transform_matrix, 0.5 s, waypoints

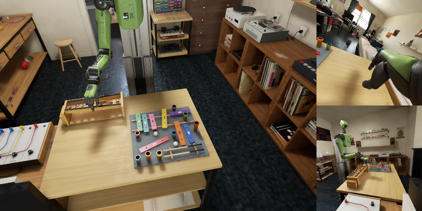R 627 -201 195, 32 3 -95, 94 -16 31, 25, tips 15 19 125, 15 74 126, 6 44 75, -10 40 66. Base. Camera 1484 207 981, -74 -2 -68, 0 100 -3
matrix: 0.139 0.936 0.323 0.627 0.987 -0.157 0.030 -0.201 0.079 0.315 -0.946 0.195; gripper: 0.025; thumb: 0.015 0.019 0.125; index: 0.015 0.074 0.126; middle: 0.006 0.044 0.075; ring: -0.010 0.040 0.066
base: 0.000 0.000 0.000

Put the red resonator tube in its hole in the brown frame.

matrix: 0.141 0.936 0.324 0.627 0.987 -0.159 0.028 -0.201 0.078 0.316 -0.946 0.195; gripper: 0.024; ring: -0.010 0.039 0.066
base: 0.024 0.004 0.314
